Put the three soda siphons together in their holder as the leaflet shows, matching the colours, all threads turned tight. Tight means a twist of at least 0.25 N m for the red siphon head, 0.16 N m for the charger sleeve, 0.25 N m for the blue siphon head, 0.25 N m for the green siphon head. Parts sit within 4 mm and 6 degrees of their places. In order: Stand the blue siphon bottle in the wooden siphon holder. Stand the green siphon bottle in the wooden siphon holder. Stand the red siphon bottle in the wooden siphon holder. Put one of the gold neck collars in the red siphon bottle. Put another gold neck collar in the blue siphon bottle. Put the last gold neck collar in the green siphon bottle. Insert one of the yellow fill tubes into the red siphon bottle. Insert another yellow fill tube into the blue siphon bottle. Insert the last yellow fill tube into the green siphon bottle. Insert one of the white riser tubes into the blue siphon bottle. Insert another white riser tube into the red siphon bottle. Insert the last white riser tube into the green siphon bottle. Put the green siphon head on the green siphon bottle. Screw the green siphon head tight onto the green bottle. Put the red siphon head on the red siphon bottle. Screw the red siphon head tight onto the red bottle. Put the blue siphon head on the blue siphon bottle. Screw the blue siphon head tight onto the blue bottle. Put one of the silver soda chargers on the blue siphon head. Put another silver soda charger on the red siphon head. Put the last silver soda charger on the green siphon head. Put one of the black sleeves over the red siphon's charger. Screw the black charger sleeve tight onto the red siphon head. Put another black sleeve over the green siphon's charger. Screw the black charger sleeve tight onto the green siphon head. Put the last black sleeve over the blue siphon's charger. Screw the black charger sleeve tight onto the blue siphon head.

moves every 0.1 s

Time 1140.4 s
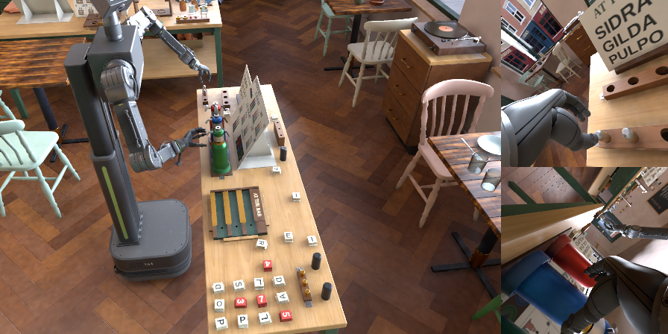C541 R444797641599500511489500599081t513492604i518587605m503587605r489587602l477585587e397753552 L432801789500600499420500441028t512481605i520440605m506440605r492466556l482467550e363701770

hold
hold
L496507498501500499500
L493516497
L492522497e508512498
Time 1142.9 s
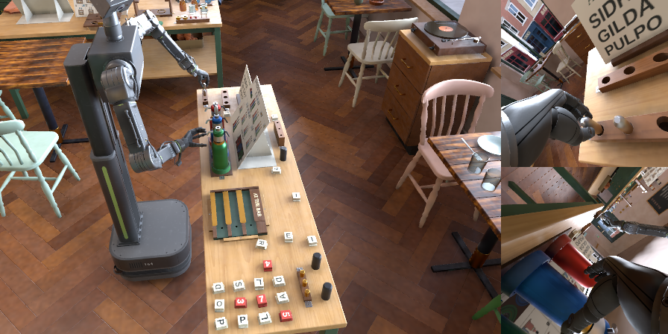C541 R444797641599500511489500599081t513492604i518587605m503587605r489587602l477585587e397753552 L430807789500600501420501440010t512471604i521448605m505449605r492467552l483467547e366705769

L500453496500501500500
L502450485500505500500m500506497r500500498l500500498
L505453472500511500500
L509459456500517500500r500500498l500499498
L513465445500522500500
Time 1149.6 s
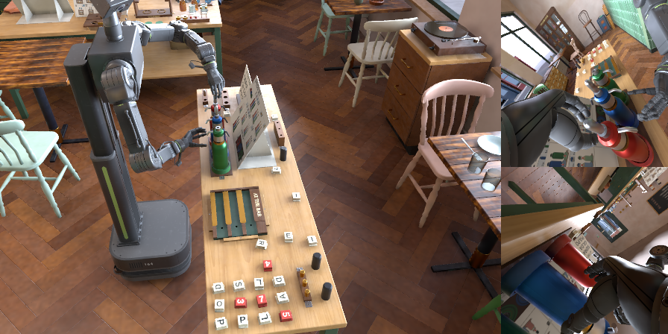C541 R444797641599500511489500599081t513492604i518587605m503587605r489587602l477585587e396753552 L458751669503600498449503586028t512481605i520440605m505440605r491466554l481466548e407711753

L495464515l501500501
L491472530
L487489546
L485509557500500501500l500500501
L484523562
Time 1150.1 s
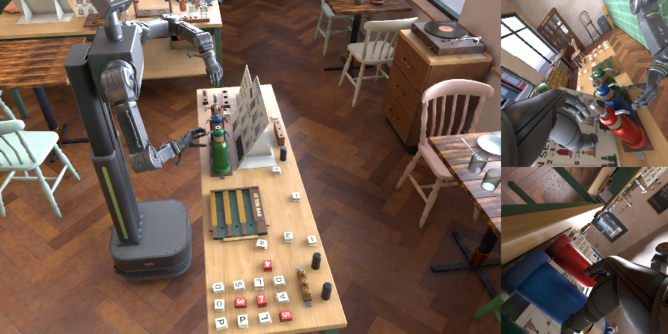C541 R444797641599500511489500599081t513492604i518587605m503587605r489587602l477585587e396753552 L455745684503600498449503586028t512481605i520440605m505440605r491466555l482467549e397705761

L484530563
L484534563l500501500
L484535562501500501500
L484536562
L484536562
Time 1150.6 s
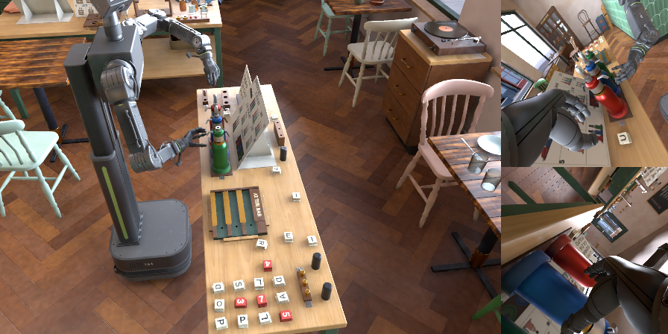C541 R444797641599500511489500599081t513492604i518587605m503587605r489587602l477585587e396753552 L449759709501600498449503586028t512481605i520440605m505440605r491466555l482467550e378702768

L484537563
L483537563
L483537563502500500500
L484536562
L484536562
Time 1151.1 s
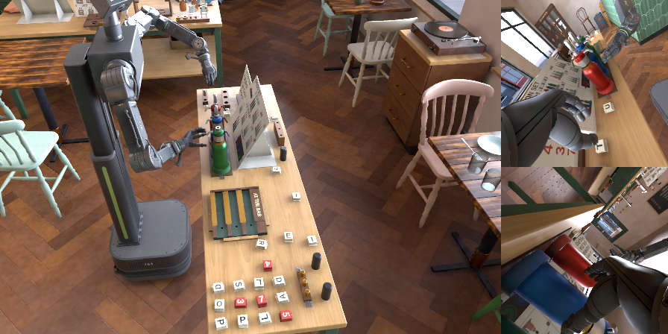C541 R444797641599500511489500599081t513492604i518587605m503587605r489587602l477585587e397753552 L443774734501600498449502586028t512481605i520440605m505440605r491466555l482467550e368699770

L484536562
L483536562501500501500
L484536562
L484536561e509513497
L484536560502500500500
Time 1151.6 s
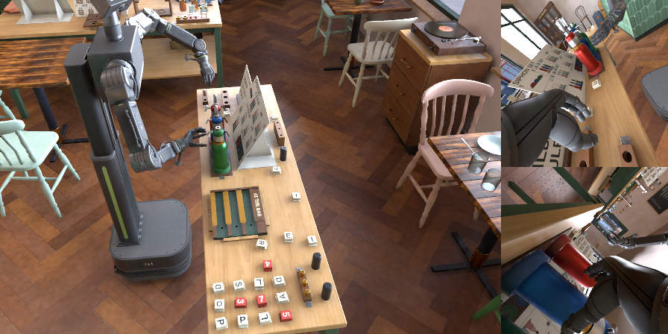C541 R444797641599500511489500599081t513492604i518587605m503587605r489587602l477585587e397753552 L438788758500600498449502586028t512481605i520440605m505440605r491466555l482467550e368702770

L485535558
L486531550
L489527539
L492519525
L496511513
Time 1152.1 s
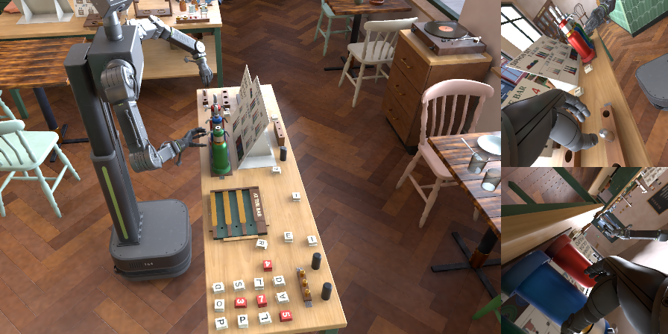C541 R444797641599500511489500599081t513492604i518587605m503587605r489587602l477585587e397752552 L433799776500600499449501586028t512481605i520440605m505440605r491466555l482467550e374711767

hold
hold
hold
hold
L498508498
L496517497
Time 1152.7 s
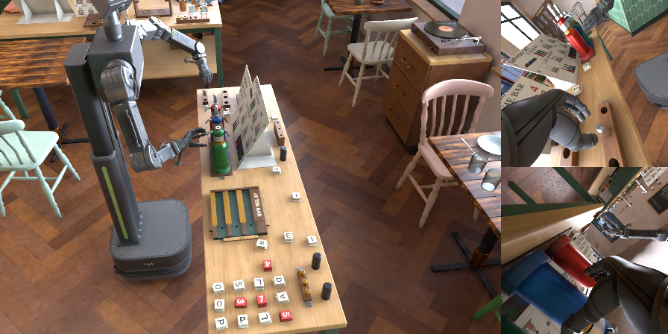C541 R444797641599500511489500599081t513492604i518587605m503587605r489587602l477585587e397752552 L433802777500600500449500586028t512481605i520440605m505440605r491466555l482467550e375713766

L496524496
L497525497
L498522498
L499517499
L499510499
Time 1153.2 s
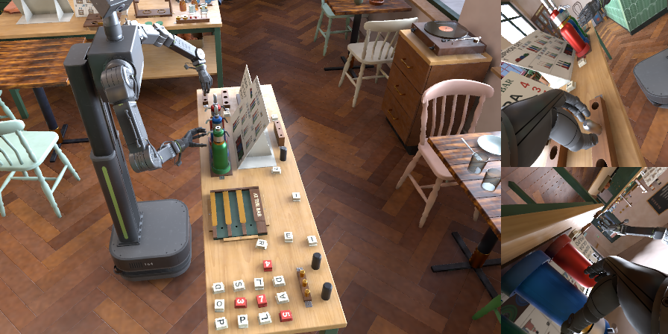C541 R444797641599500511489500599081t513492604i518587605m503587605r489587602l477585587e397753552 L432810776500600500449500586028t512481605i520440605m505440605r491466555l482467550e378720763

hold
hold
Lt500496499i500501500m500503500
Lt500493499i500504500m500505500
Lt500494500m500505500
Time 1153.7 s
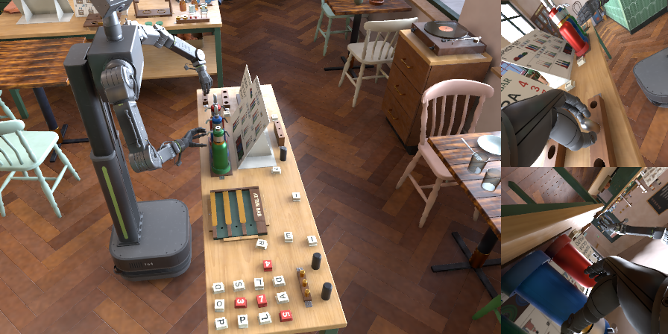C541 R444797641599500511489500599081t513492604i518587605m503587605r489587602l477585587e397753552 L432811776500600500449500586021t512477604i520443605m505444605r491466555l482467550e379721762

Li500504500m500505500
Lt500497500i500504500m500505500
Lt500496500m500505500
Lt500495500i500504500m500505500
Lt501500500m500501500
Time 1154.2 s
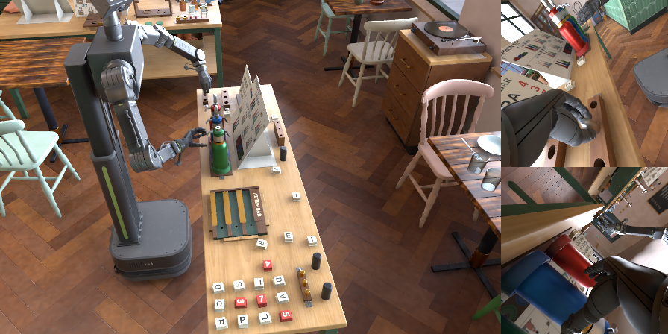C541 R444797641599500511489500599081t513492604i518587605m503587605r489587602l477585587e397753552 L432811776500600500449500586013t512474605i520447605m505450606r491466555l482467550e379721762

Lt501496499i499500500m500502499
Lt501490497i499502499m500504498r500500499l501500499
Lt501484495i499504498m500506497r500500497l501499498
Lt501486495i499506498
L499497499i499507498m499507497l501500498
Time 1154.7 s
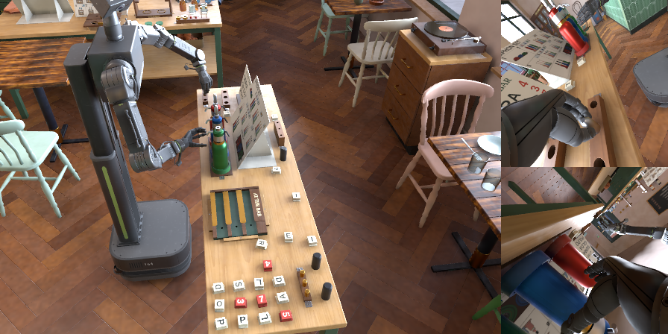C541 R444797641599500511489500599081t513492604i518587605m503587605r489587602l477585587e397753552 L432811776500600500449500586011t513472604i520447605m506450605r491466553l482467548e379721762

L499487499t500487496r500500498l500500498
L499474499r500500498
L500459498t500490497i500506499m500506498r500500498l500500498
L500449495r500500498l500499498
L503446483500501500500t500488496i499506498m500506497r500500498
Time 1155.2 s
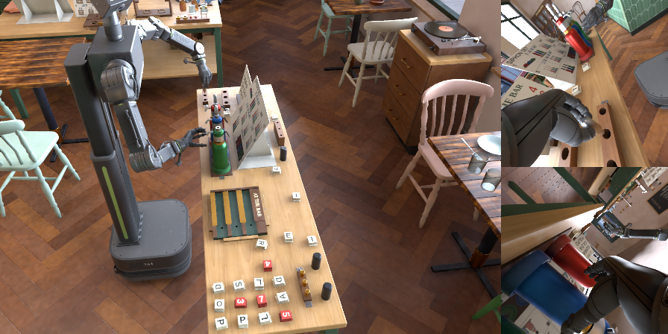C541 R444797641599500511489500599081t513492604i518587605m503587605r489587602l477585587e397753552 L433799776500600501449500586010t513472604i520447605m505450606r492466550l482466545e373712766

L505448469t500486495i499507497m500507496r500499498l500499498
L509452453499502500500m500508496r500499498
L511455443499502500500i499507498l500499499
L512458436499502500500t501486495r500499499
L512459434499503500500
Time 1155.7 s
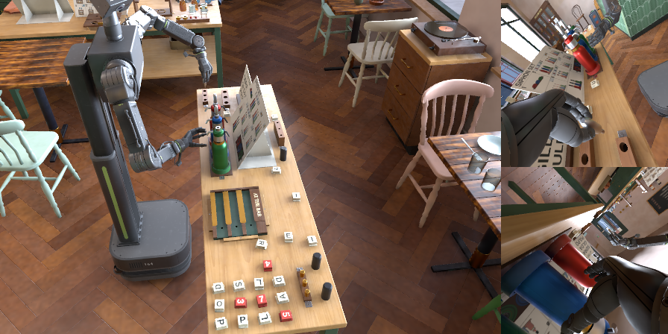C541 R444797641599500511489500599081t513492604i518587605m503587605r489587602l477585587e397753552 L436781757500600501451499587010t512472604i520447605m506450605r492465548l482465543e366699770

L513460433
L513460433499503500500
L513460433
L513460433499503500500
L513460433e517503499
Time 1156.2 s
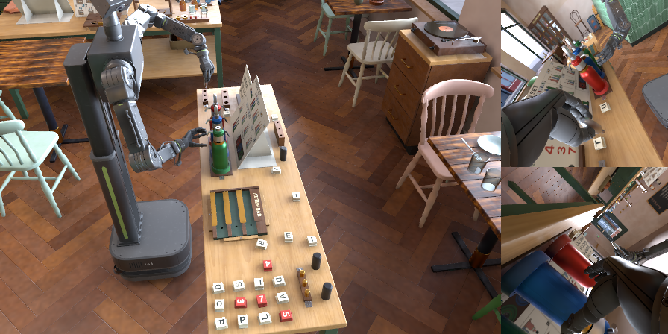C541 R444797641599500511489500599081t513492604i518587605m503587605r489587602l477585587e397753552 L441766731499600501454499589010t512472604i520447605m506450605r492465547l482465543e366697770

L513460433499503499500
L513460433
L513460433500503499500
L513460434
L512460434500502500500
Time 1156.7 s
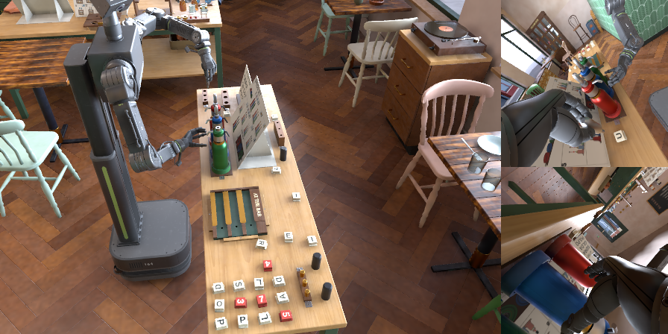C541 R444797641599500511489500599081t513492604i518587605m503587605r489587602l477585587e397752552 L447751705500600501458499591010t512472604i520447605m506450605r492465547l482465543e377700769

L512460434499502500500e551509485
L512461434499503500500
L512463433
L512465432500503500500
L513470430
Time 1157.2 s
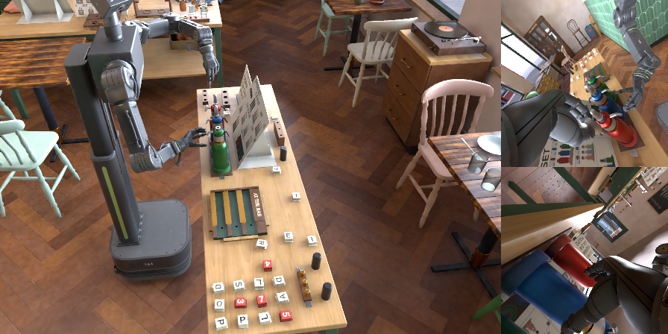C541 R444797641599500511489500599081t513492604i518587605m503587605r489587602l477585587e396753552 L452736679499600501461499592010t512472604i520447605m506450605r492465547l482465543e399703761

L513476428500503499500
L514484426499503499500e560499450
L514491425499503499500
L514497424499503500500
L513503425
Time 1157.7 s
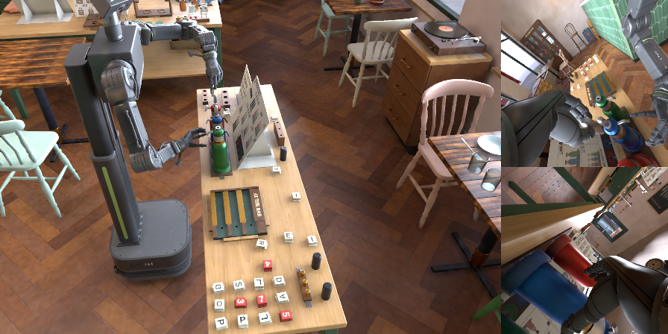C541 R444797641599500511489500599081t513492604i518587605m503587605r489587602l477585587e396753552 L458731650499600501464499593010t512472604i520447605m506450605r492465547l482465543e422704741

L513511426500503499500
L513518428
L512527434499503499500
L510534442499502499500t502486495m499507497r500499499
L507535457
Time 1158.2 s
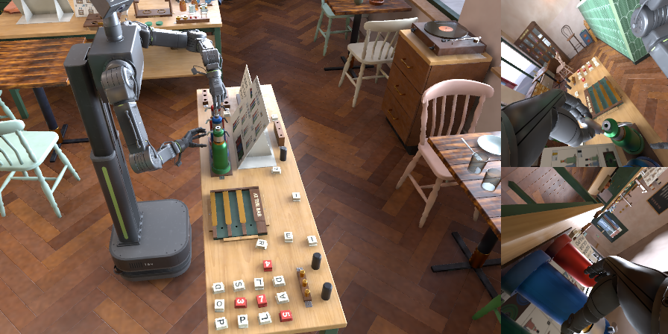C541 R444797641599500511489500599081t513492604i518587605m503587605r489587602l477585587e396753552 L463740623499600501468499595010t513472604i520447605m505450605r492464547l482465543e434707717

L504532473499501499500
L502522487
hold
L499505500t501488497m500506498
Lt501491497i498506498m500505498
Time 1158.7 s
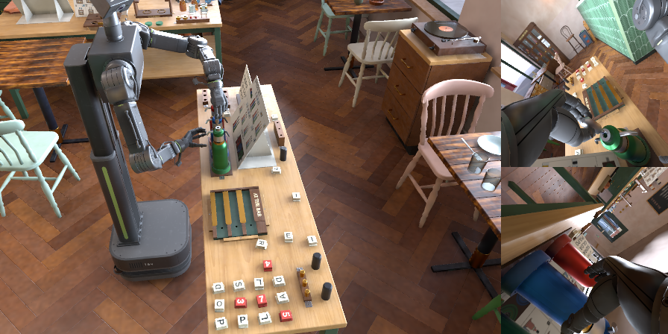C541 R444797641599500511489500599081t513492604i518587605m503587605r489587602l477585587e396753552 L464747618499600500468500595010t513472604i520447605m505450605r492464547l481465543e435712710

hold
Lt501490497
Lm500504498
hold
hold
L499499502
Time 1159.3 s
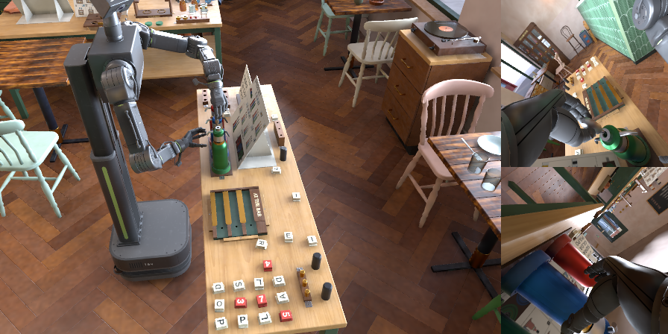C541 R444797641599500511489500599081t513492604i518587605m503587605r489587602l477585587e396753552 L464747618500600500468500595011t513472604i519447605m506451605r492464547l481465543e435712711

hold
hold
hold
L500500503498500500500
L500502505496500500500
L500504505
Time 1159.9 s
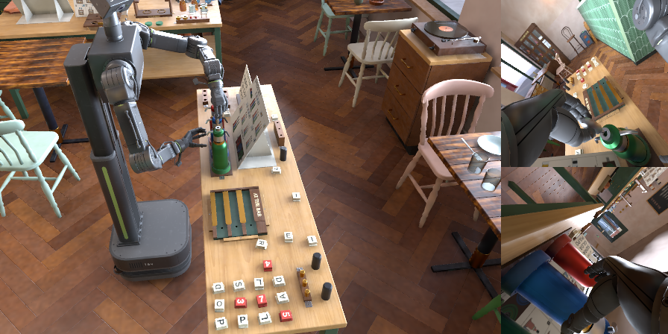C541 R444797641599500511489500599081t513492604i518587605m503587605r489587602l477585587e396753552 L464747619500600499468501595011t513472604i519447605m506451605r492464547l481465543e434713712

L500505503497500500500e498503505
L499507501
L499508501
L499510500
L499510501
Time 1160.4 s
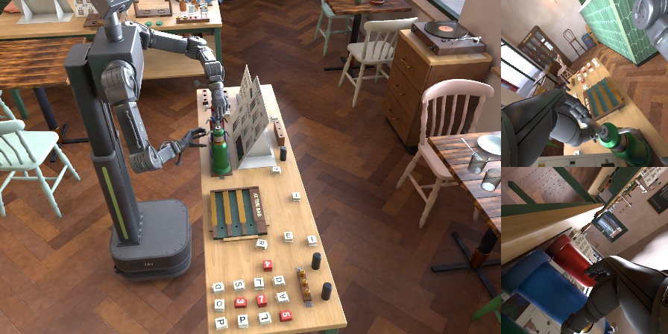C541 R444797641599500511489500599081t513492604i518587605m503587605r489587602l477585587e396753552 L465750619499600496468503595011t513472604i519447605m506451605r492464547l481465543e433714713

L499509501
L499507501
Lt500489497
hold
hold
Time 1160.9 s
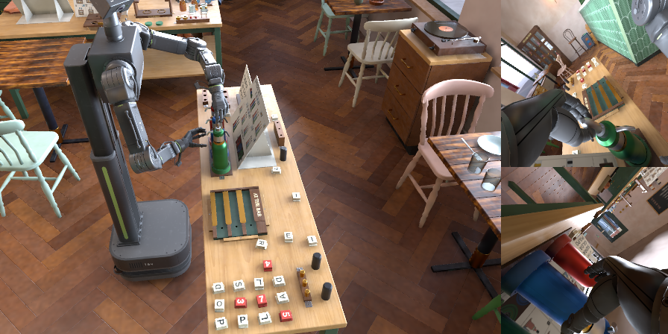C541 R444797641599500511489500599081t513492604i518587605m503587605r489587602l477585587e396753552 L465753619499600496468504595011t512472605i519447605m506450605r492464547l482465543e433716713

hold
R489499499 Lt500492498i500504499m500503499
R478499498 Lt500497500i500501500m500501500
R465499496 L498500500t500501500i500499500m500499500
R455499495 Lt500501500i499499500m500499500
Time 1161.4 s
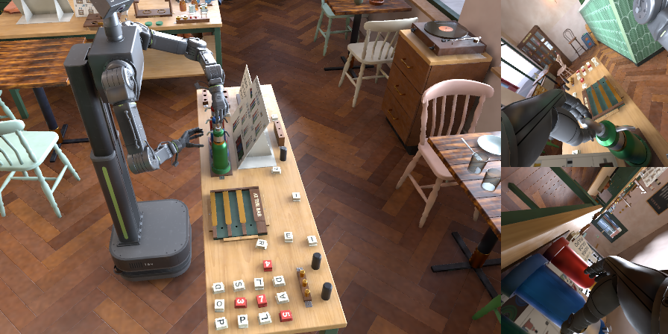C541 R439797640599500511489500599081t513492604i518587605m503587605r489587602l477585587e394753551 L465753619499600496468504595013t512473605i520446605m506450606r492464547l481465543e433716713

R450500495 Lt500502500i500498500m500498500
R449500495 Lt500502500i500497500m500497500
R457499496 Lt500506500i500494500m500493500r500501501l500501501
R466499497 Lt500506500m500493500l500500502
R478499498 Li500498500r500502505l500501503
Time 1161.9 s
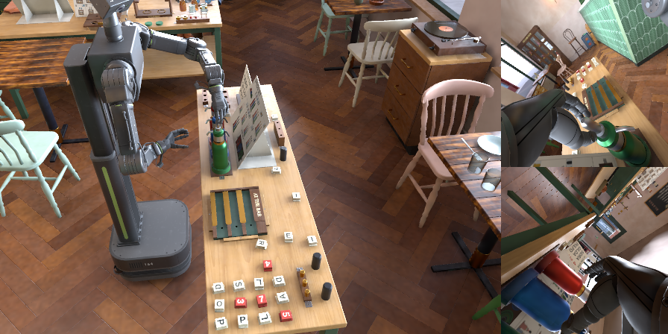C541 R422797638599500511489500599081t513492604i518587605m503587605r489587602l477585587e386753548 L465753619499600496468504595025t512479605i519441605m506443606r492465548l481465544e433716713

Lr500501504
Ll501502504
L499497501r500500502
L499488501
L499477501r500500502l500500502
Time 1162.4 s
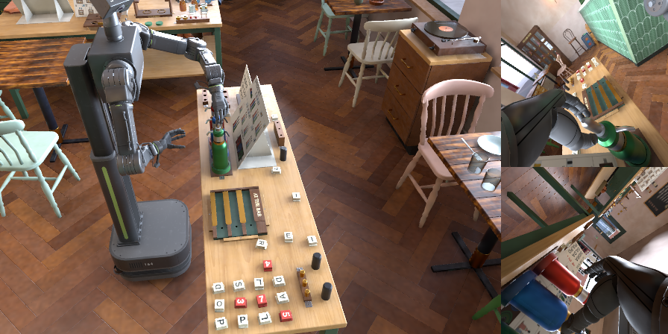C541 R419797638599500511489500599081t513492604i518587605m503587605r489587602l477585587e384753548 L465753619499600496468503595027t512481605i520441605m506441606r492466553l482467549e433715713

L499464501
L499456501r500500502
L498457500
L498464500
L498477500r500500501
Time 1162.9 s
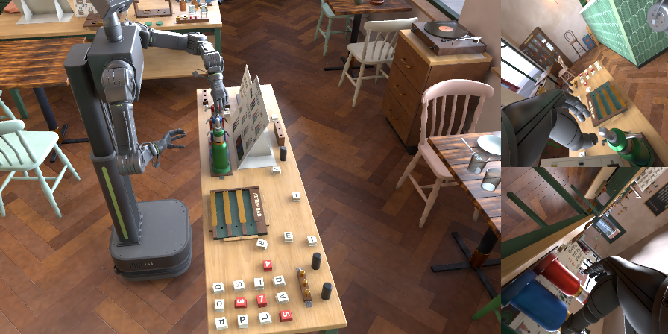C541 R419797638599500511489500599081t513492604i518587605m503587605r489587602l477585587e384754548 L465738619500600496468504595027t512481605i520441605m506441606r492466555l482467550e435708713

L499487501
hold
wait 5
R499500501
hold
hold
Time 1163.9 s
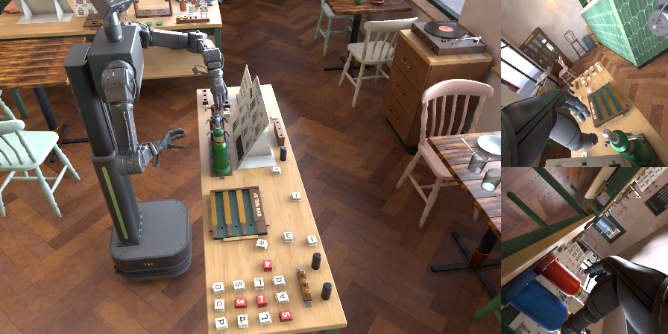C541 R419797638599500511489500599081t513492604i518587605m503587605r489587602l477585587e384754548 L465735619499600496468503595027t512481605i520441605m506441606r492466555l482467550e436707713

R499500501 B499502499
B498506498
L498499501 B495512496
B492518493
B489524490
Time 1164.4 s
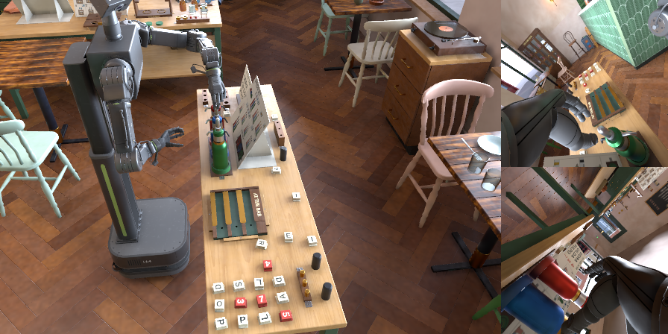C541 R416797643600500510490500600081t513492604i518587605m503587605r489587602l477585587e380754553 L461735623499600496470503595027t512481605i520441605m506441606r492466555l482467550e434707716

B487529488
B485535486
B483541484
B481545482
B479549480
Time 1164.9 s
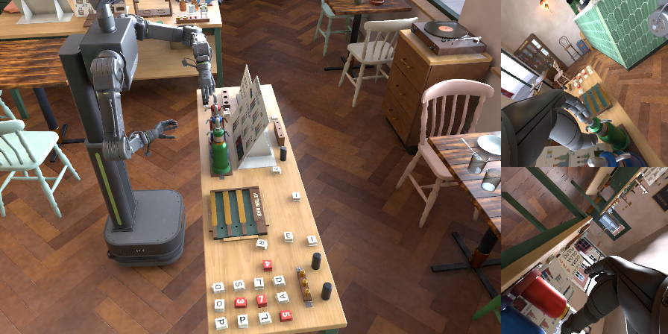C541 R405797659600500504496500600081t513492604i518587605m503587605r489587602l477585587e365754570 L449735637499600496476503597027t512481605i520441605m506441606r492466555l482467550e428707731

B477554479
B476558477
B475560476
B474562475
B473565475
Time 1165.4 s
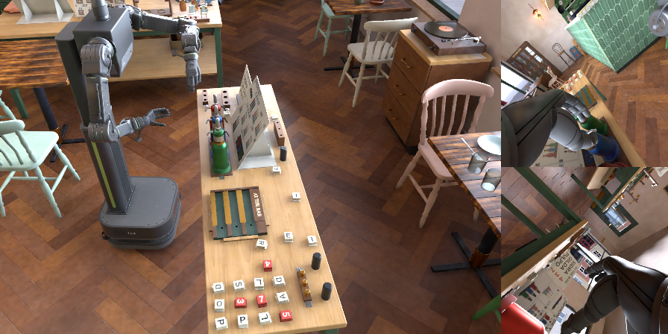C541 R389797685600500495505500600081t513492604i518587605m503587605r489587602l477585587e343754599 L431735659499600496484503599027t512481605i520441605m506441606r492466555l482467550e419707754

B472566474
B472567473
B472567473
B472567474
B473566474
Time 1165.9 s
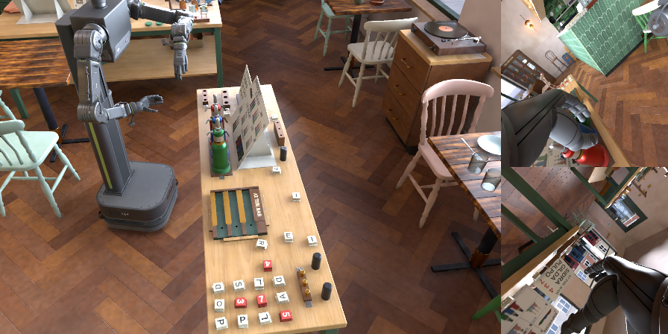C541 R375797717599500485515500599081t513492604i518587605m503587605r489587602l477585587e320754636 L414735686498600496494503600027t512481605i520441605m506441606r492466555l482467550e412707781

B474564474
B474561475
B475559477
B476556478
B478552479
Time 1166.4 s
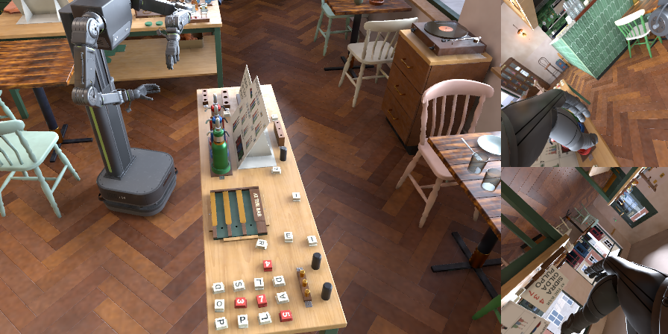C541 R366797745597500476524500597081t513492604i518587605m503587605r489587602l477585587e303754670 L402735712498600496503504600027t512481605i520441605m506441606r492466555l482467550e408707807

B480548481
B482543483
B483538485
B485533487
B488528489
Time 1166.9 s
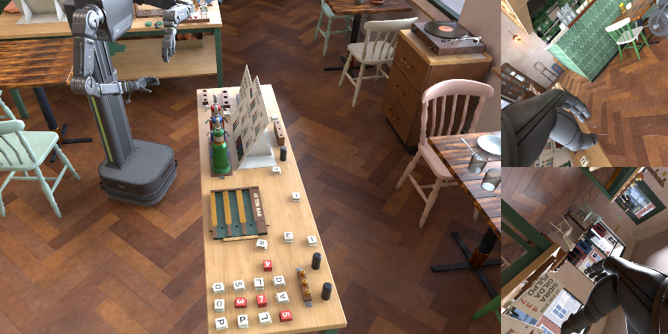C541 R361797765595500470530500595081t513492604i518587605m503587605r489587602l477585587e293754695 L395735729498600497509504600027t512481605i520441605m506441606r492466555l482467550e406707825

B491522491
B493515494
B496509496
hold
B500503498
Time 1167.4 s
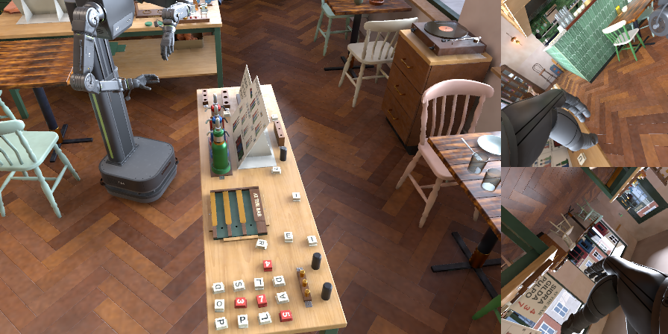C541 R360797770595500468532500595081t513492604i518587605m503587605r489587602l477585587e290754703 L393735734498600497511504599027t512481605i520441605m506441606r492466555l482467550e406707830

B500505497
B500508495
B501512492
B501516489
B501520487
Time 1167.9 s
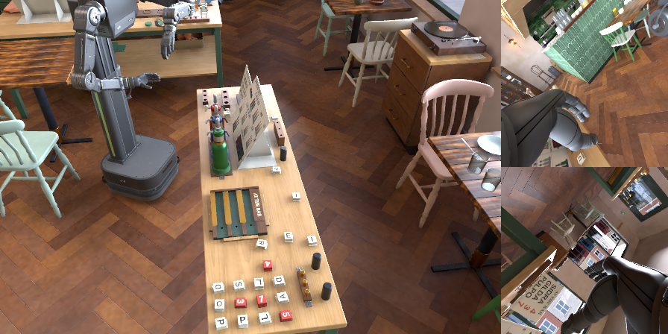C541 R361797774594500466534500594081t513492604i518587605m503587605r489587602l477585587e290754708 L393735737498600497514503599027t512481605i520441605m506441606r492466555l482467550e409707833

B501523486
B501526483
B501529481
B502532479
B502535477
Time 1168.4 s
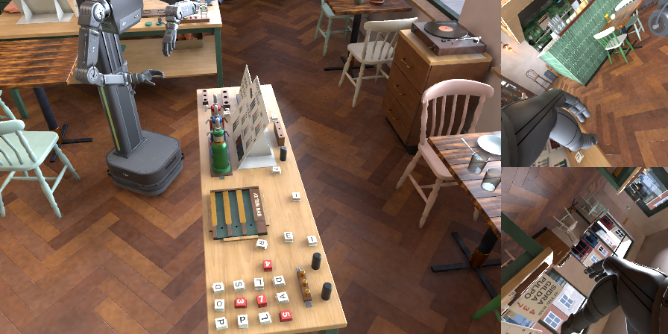C541 R365797784591500459541500591081t513492604i518587605m503587605r489587602l477585587e289754723 L394735745498600497521503598027t512481605i520441605m506441606r492466555l482467550e416707839

R500500502 B502539474
B502542472
B503544471
B503547469
B503550467
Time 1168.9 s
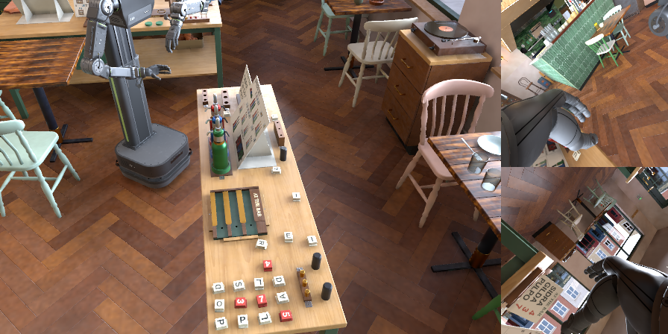C541 R372797799586500449551500586081t513492604i518587605m503587605r489587602l477585587e290754746 L397735756497600497532503595027t512481605i520441605m506441606r492466555l482467550e429707848

B503553466
B504555464
B504557462
B504559461
B504561460
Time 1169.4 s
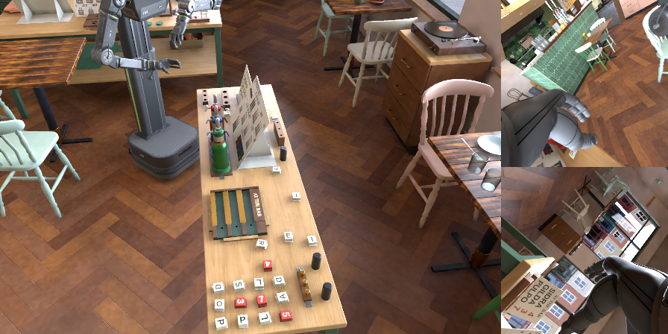C541 R384797817578500438562500578081t513492604i518587605m503587605r489587602l477585587e295754775 L403735771497600498545503589027t512481605i520441605m506441606r492466555l482467550e446707857

B505564458
B505566457
B505567456
B505568455
B505569454
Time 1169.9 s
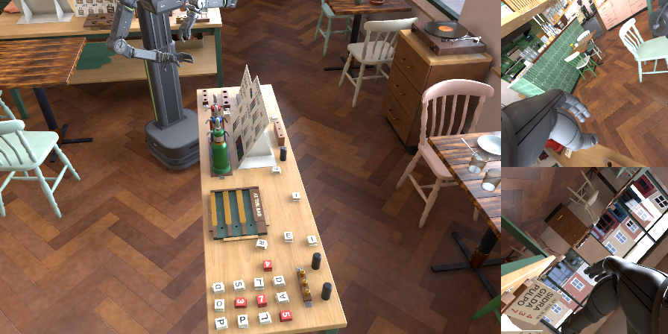C541 R401797836567500425575500567081t513492604i518587605m503587605r489587602l477585587e306754809 L412735788497600498559503581027t512481605i520441605m506441606r492466555l482467550e469707865

B505570453
B505572453
B506573452
B506573452
B506574452
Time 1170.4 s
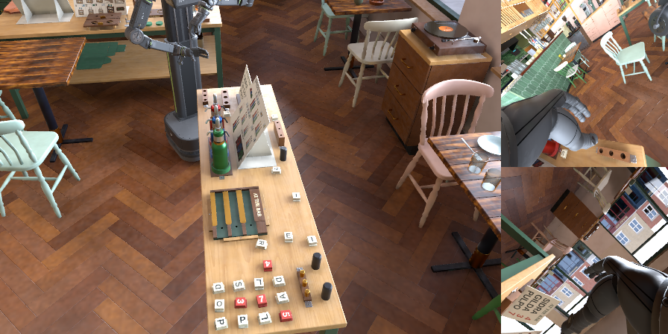C541 R423797853552500415585500552081t513492604i518587605m503587605r489587602l477585587e325754843 L425735803496600499573503569027t512481605i520441605m506441606r492466555l482467550e495707868

B505574451
B505574451
B506575451
B506575451
B506574451
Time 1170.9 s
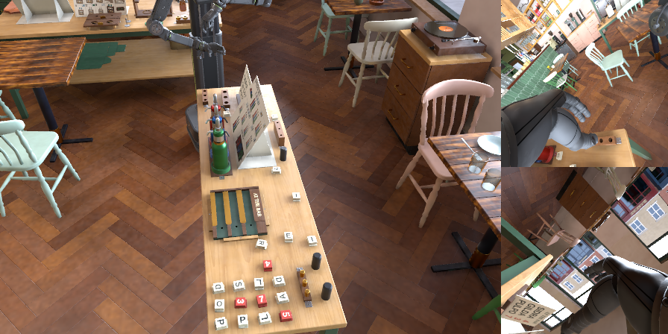C541 R448797866535500406594500535081t513492604i518587605m503587605r489587602l477585587e350754875 L441735817496600500584503554027t512481605i520441605m506441606r492466555l482467550e522707868

B506573452
B506573452
B505572452
B505571453
B505570454
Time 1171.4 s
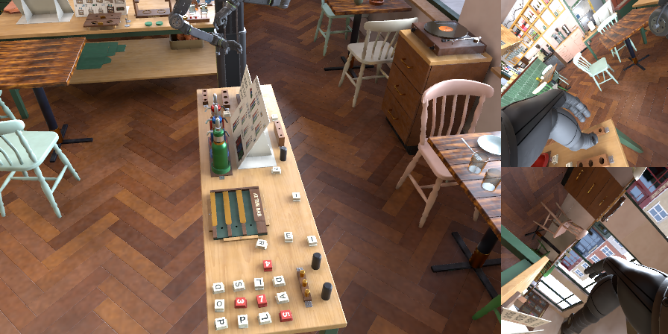C541 R475797874518500402598500518081t513492604i518587605m503587605r489587602l477585587e380754900 L459735827496600500593503538027t512481605i520441605m506441606r492466555l482467550e547707862

B505569455
B505567456
B505566456
B505564457
B504562459
